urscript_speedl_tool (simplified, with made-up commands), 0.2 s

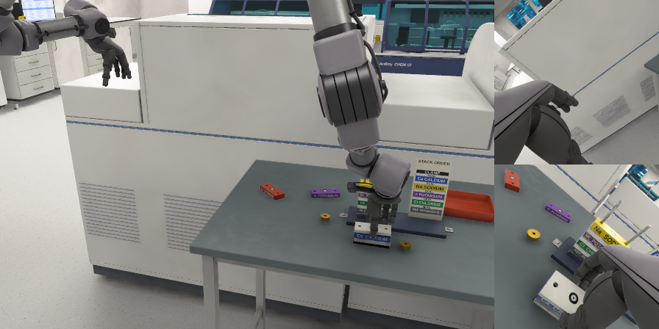R 322 580 982, 0 100 0, 23 0 97, 43, tips 15 17 125, 23 75 125, 5 75 126, -13 73 122, -33 68 110. L -406 269 1351, 0 100 0, -28 0 -96, 96, tips 15 12 123, 26 -105 124, 5 -106 125, -16 -106 122, -40 -102 103. Base. Camera 628, 0 38 92, 100 1 0

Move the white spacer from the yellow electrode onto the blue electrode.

right: speedl(in_tool([0.000, 0.006, -0.111, 0.00, 0.00, 0.00]), a=5)
right: rq_move(118)
right: set_thumb([0.000, -0.021, 0.000])
right: set_index([0.000, 0.024, 0.001])
right: set_middle([0.000, 0.029, 0.000])
right: set_ring([-0.005, 0.028, 0.000])
right: set_little([-0.007, 0.032, 0.000])
left: speedl(in_tool([0.000, 0.000, 0.000, 0.00, 0.00, 0.00]), a=5)
left: rq_move(0)
left: set_thumb([0.000, 0.000, 0.000])
left: set_index([0.000, 0.000, 0.000])
left: set_middle([0.000, 0.000, 0.000])
left: set_ring([0.000, 0.000, 0.000])
left: set_little([0.000, 0.000, 0.000])
set_base([0.000, 0.000, 0.00])
